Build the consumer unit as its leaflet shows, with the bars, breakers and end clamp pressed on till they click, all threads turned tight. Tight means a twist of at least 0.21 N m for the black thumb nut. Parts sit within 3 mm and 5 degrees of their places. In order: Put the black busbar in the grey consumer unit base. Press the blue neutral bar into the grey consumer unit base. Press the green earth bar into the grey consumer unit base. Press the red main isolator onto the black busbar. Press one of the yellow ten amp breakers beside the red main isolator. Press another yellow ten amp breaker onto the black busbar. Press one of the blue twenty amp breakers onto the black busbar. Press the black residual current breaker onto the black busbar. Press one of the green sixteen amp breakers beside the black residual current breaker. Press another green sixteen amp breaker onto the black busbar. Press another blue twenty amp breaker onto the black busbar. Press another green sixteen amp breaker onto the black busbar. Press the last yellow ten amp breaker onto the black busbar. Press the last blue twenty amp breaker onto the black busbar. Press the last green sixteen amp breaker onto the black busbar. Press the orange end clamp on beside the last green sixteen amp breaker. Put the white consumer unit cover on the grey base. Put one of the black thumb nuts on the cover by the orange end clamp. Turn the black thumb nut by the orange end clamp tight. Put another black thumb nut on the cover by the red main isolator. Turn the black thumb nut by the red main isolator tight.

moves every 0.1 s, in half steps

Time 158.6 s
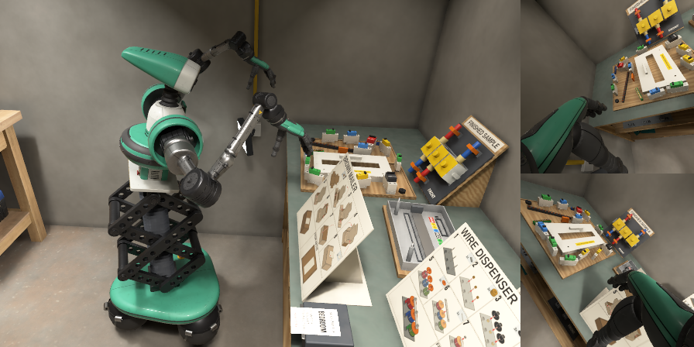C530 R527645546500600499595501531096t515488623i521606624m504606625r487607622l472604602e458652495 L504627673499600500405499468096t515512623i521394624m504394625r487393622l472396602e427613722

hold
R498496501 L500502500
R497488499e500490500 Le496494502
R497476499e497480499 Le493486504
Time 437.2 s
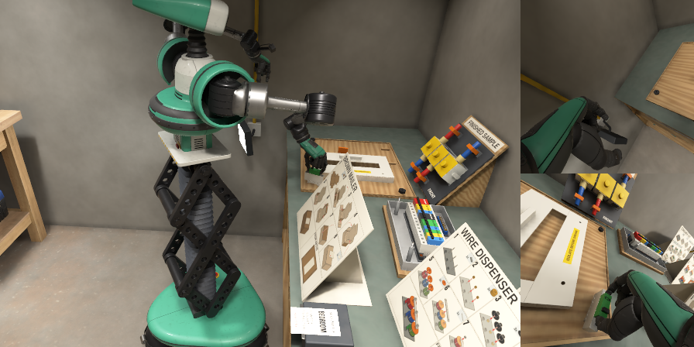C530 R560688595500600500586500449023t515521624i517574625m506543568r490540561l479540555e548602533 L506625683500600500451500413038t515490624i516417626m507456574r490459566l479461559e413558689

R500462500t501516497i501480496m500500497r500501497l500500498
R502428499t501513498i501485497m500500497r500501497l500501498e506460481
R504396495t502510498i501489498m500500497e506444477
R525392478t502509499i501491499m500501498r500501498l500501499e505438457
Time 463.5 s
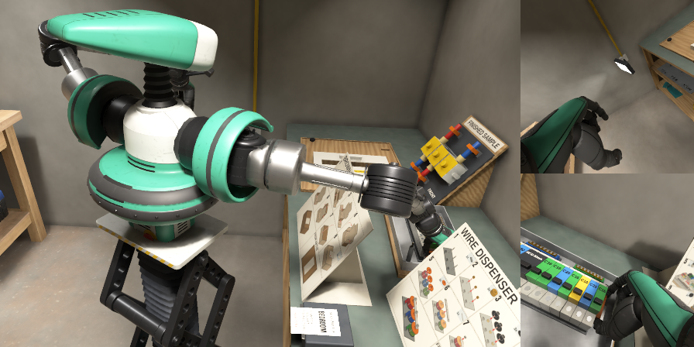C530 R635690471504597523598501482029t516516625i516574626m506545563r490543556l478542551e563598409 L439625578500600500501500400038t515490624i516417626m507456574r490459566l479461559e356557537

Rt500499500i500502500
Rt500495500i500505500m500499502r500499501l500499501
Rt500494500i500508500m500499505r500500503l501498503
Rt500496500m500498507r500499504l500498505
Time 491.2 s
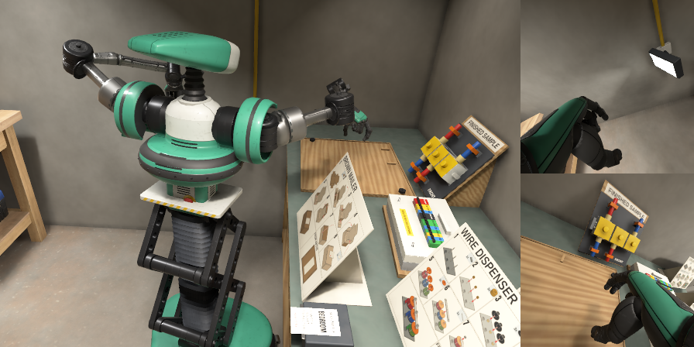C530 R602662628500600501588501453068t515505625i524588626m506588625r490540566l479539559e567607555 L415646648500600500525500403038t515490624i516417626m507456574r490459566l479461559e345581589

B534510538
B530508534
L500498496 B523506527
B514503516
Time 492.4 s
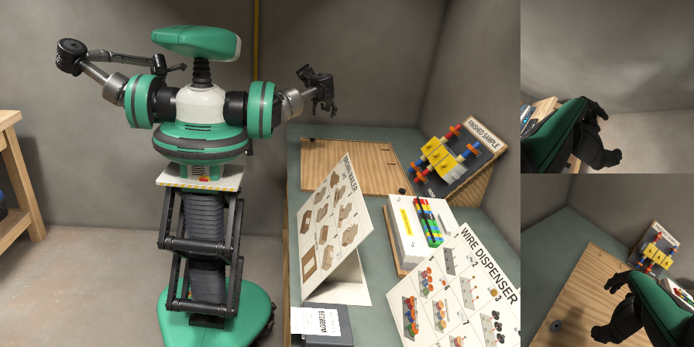C530 R579663689500600500597500474068t515505625i524588626m506588625r490540566l479539559e560607612 L393647667500600500546500411038t515490624i516417626m507456574r490459566l479461559e336580593

R500494491 B522502525
B512501514
hold
hold
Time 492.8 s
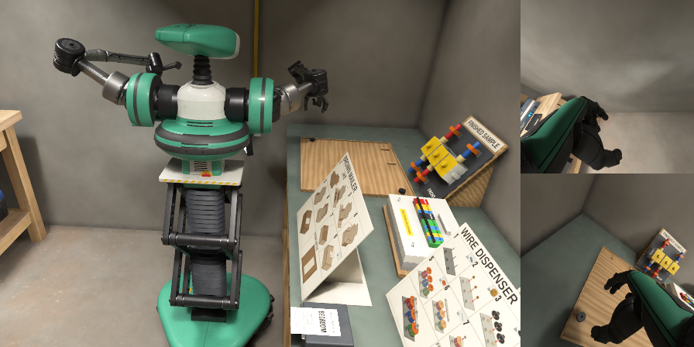C530 R571663704500600500598500480068t515505625i524588626m506588625r490540566l479539559e557607624 L386647671500600500551499414038t515490624i516417626m507456574r490459566l479461559e335580593

hold
hold
hold
hold
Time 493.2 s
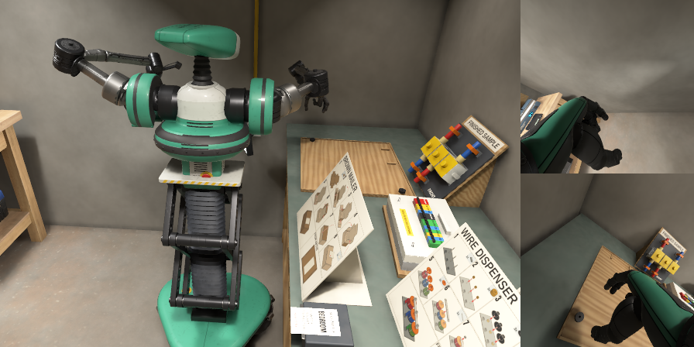C530 R571662703500600500598500480068t515505625i524588626m506588625r490540566l479539559e557607623 L386646670500600500551500414038t515490624i516417626m507456574r490459566l479461559e335580593

hold
hold
hold
R501522497t500505500i500495500m500494500
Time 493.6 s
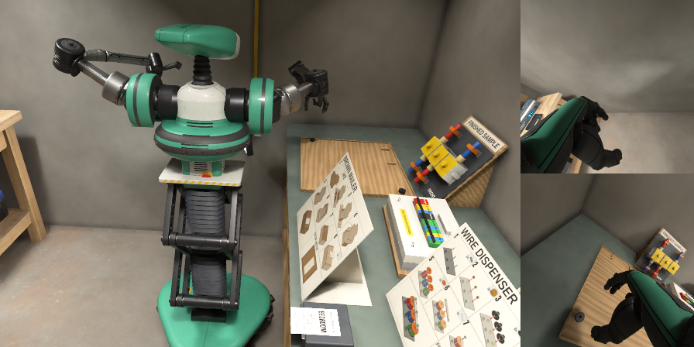C530 R571662703500600500598500480068t515505625i524588626m506588625r490540566l479539559e557607624 L386646670500600500551500414038t515490624i516417626m507456574r490459566l479461559e335580593

R501550497t500511500i500490500m500489500
R500584496t500511500i500489500m500489500
R499604494t500505500i500498500m500497500
R500616491t501523496i499489498m500489497r500500498l500500498
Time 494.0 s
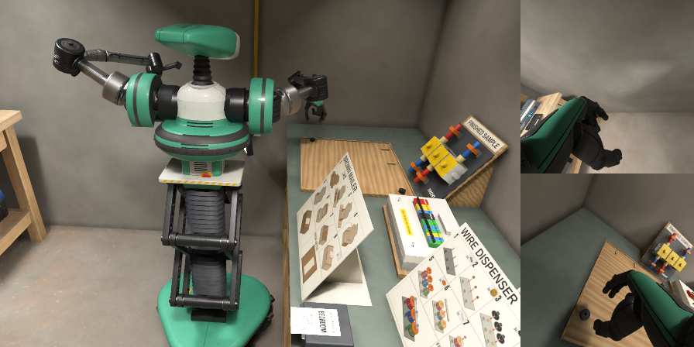C530 R571677702500600500598500480048t515515625i524578626m506578626r490540566l479539559e557614624 L386646670500600500551500414038t515490624i516417626m507456574r490459566l479461559e335580593

R500608491t500502500i500497500m500498500r500500501l500500501e489540510
R501582493t501512498i499490499m500492499r500500499l500500499
R500552496t499491501i501503500m500504501r500500501l500500501
R499526498i500503500
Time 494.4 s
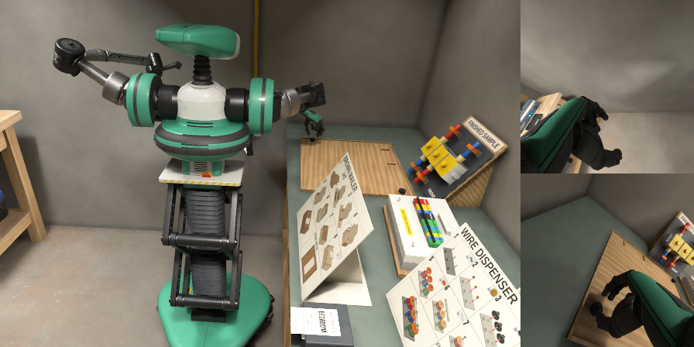C530 R571694701500600500598500480031t516526623i523571625m506572625r490540565l479539559e555621625 L386646670500600500551500414038t515490624i516417626m507456574r490459566l479461559e335580593

hold
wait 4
R502500499
hold
hold
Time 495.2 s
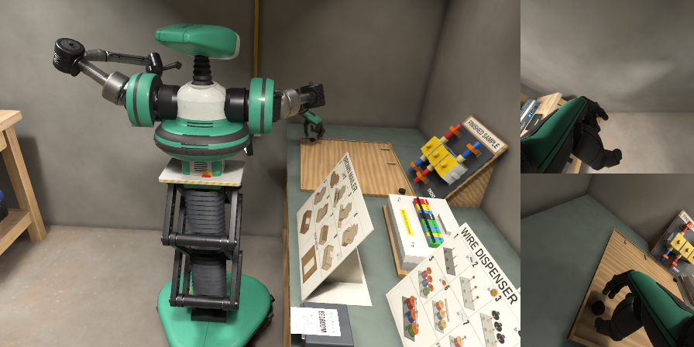C530 R571696701500600500598500480043t515518624i523576625m506576625r490540566l478539559e555621625 L386646670500600500551500414038t515490624i516417626m507456574r490459566l479461559e335580593

hold
R502510499499502498500
R502522499
R502528499
R500524500
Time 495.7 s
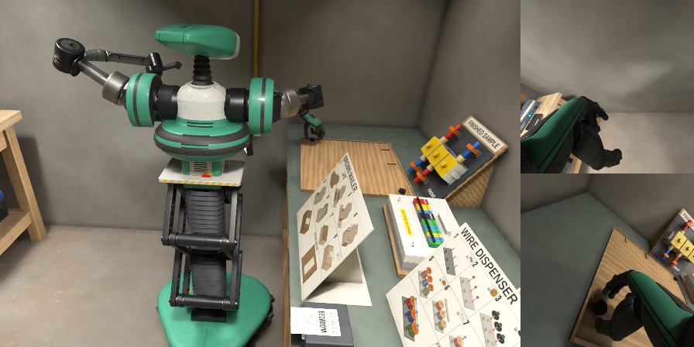C530 R572700701500600500598500479043t515518624i523576625m506576625r490540566l478539559e554623626 L386646670500600500551500414038t515490624i516417626m507456574r490459566l479461559e335580593

R500516500
hold
hold
hold
Rt500506500i500495500m500495500
